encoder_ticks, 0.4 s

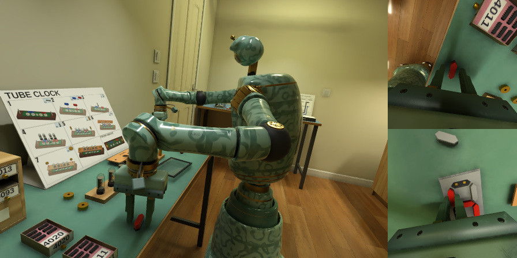R joints 91 6 -79 71 121 -120 -84, 542 1 38, -9 0 -100, -14 99 1, 13. L joints 132 112 -117 91 115 -110 118, 291 660 22, 1 0 -100, 98 19 1, 34. Torso joints 231. Base. Camera 73 1064 365, 25 -94 -24, -95 -28 11
3079,2112,1146,2853,3424,684,1097,13,3555,3324,718,3083,3359,795,3391,34,231,0,0,2048

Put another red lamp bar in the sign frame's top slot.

3061,2137,1147,2925,3348,724,1111,8,3555,3323,716,3081,3359,797,3389,9,231,0,0,2048
